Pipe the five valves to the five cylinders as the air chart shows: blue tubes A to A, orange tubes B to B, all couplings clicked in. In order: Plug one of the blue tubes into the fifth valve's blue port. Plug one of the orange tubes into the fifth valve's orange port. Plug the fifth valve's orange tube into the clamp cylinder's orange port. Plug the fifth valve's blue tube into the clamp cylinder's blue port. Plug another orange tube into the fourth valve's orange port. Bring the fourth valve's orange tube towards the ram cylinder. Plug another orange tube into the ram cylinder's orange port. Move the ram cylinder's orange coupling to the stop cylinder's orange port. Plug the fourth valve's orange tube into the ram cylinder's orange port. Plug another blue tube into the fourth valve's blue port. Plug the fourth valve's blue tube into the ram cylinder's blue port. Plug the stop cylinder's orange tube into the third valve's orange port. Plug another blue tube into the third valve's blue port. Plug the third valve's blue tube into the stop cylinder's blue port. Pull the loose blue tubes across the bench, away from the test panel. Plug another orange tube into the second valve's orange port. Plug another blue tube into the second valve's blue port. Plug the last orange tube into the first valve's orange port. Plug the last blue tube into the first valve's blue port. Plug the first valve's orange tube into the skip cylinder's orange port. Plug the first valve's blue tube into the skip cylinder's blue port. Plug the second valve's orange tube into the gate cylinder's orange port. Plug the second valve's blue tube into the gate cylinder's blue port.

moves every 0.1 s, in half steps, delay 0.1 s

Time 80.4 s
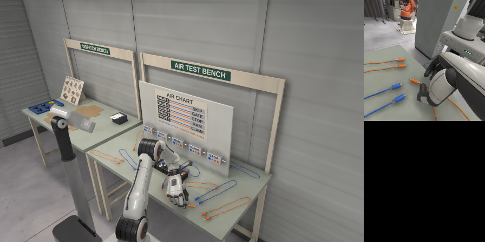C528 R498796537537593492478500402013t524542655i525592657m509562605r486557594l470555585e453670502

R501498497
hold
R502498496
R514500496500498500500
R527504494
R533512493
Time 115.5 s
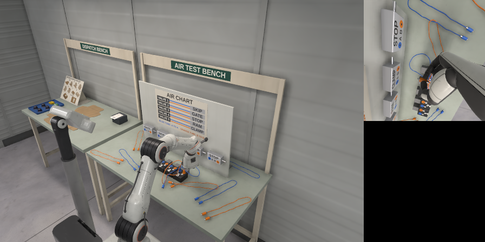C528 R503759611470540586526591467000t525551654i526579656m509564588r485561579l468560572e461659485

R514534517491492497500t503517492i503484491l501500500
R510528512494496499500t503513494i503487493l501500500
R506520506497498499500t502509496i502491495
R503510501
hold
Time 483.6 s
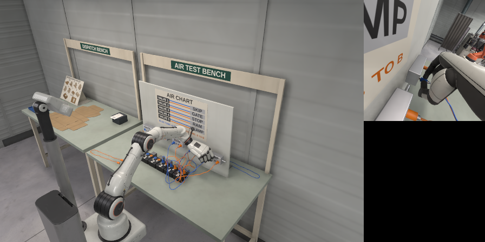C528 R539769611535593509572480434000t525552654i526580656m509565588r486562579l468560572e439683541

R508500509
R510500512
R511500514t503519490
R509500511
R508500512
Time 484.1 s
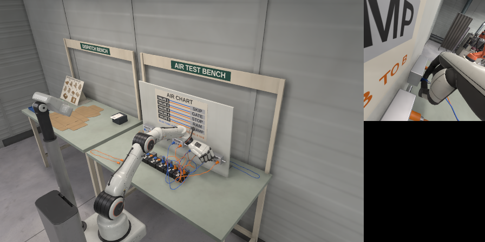C528 R540770612534593509572480433000t524553654i526580656m509565588r486562579l468560572e440685542

R507500515
hold
hold
hold
R505500508t503510496i502489495
R503500505t501500500i500499500
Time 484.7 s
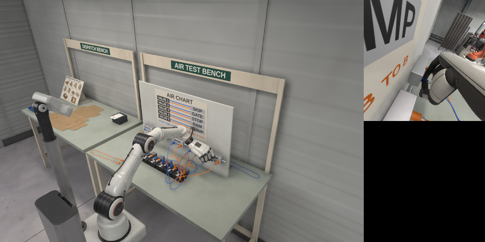C528 R540770613535593509572480433000t522553653i526580656m509565588r486562579l468560572e441686542

R502500503t500499500i500501500
R500500500t500498500i500501500
Rt500497500i500501499
Rt500497500i500502500
R499494498t501491501i499509500m500498506r500497504l501498505
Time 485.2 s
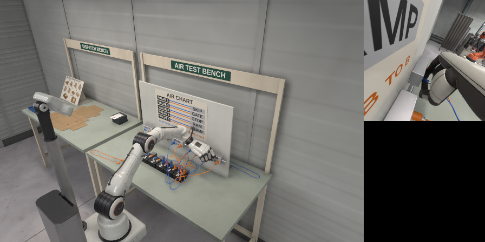C528 R540770613535593509572480434002t522550653i526583656m509565588r486562579l468560572e440685542

R497486499t502492501i499510500m500499508r500498504l501498504
R496474500m500499508r500499507l501497508
R493464500i500501500m500500509r500499504l500499505
R488456496i500499500m500499508r500496506l500500505
R484452489t501500500m500499507r500497505l501500502
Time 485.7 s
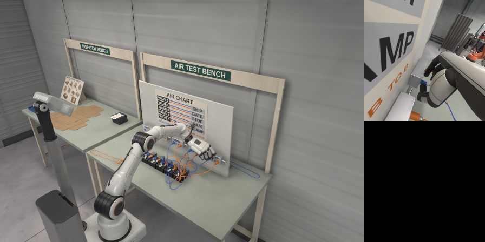C528 R539764613535593509572480434014t524542654i525592656m509563600r486559587l469557580e439683541

R479456483m500500503r500499506l501500502
R475462476m500500502r500500503l501500502
R478472476r500501503
R484482482l501499502
R492492491
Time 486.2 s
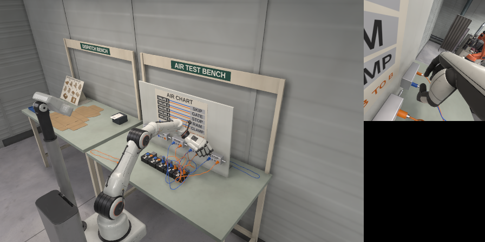C528 R534754609535593509572480434014t524542654i525592656m509562605r486557593l469557583e435674536

hold
hold
hold
R491486487t499494500i499505500
R478474474
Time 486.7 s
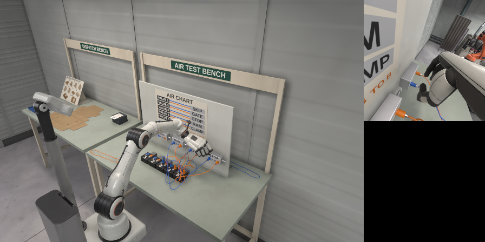C528 R533754608534593509572480434014t524542654i525592656m509562605r486557594l470556584e434673535

R462468456
R450474442
R441480431
R434484424
R432486420
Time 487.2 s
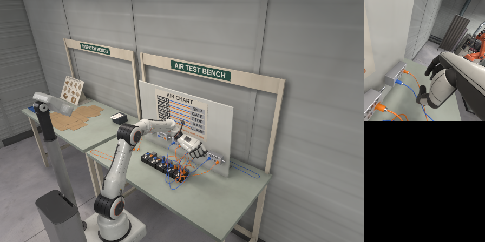C528 R520747594535593510572480434022t523536654i524597656m509562606r486557594l470556584e426660523

R435488421
R433490419
R433492422
R433494422
R433494419
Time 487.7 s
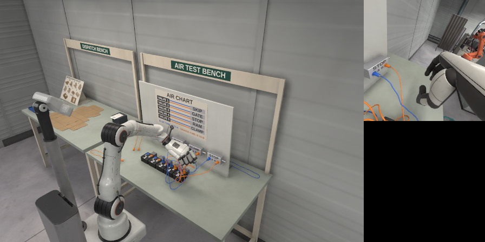C528 R502745573535593510572479434022t523536654i524597656m509562606r486557594l470556584e414648504

R431494419
R432496420
R435498421
R437498424
R442498433
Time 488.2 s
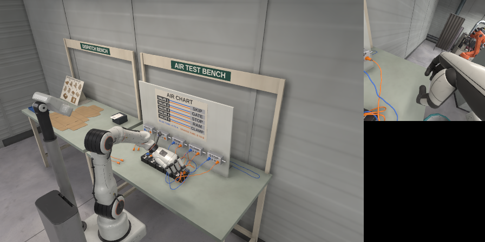C528 R486744554535593510572479434022t523536654i524597656m509562606r486557594l470556584e403643481

R450498442
R467498460
R481500474
R492500491
R499500498
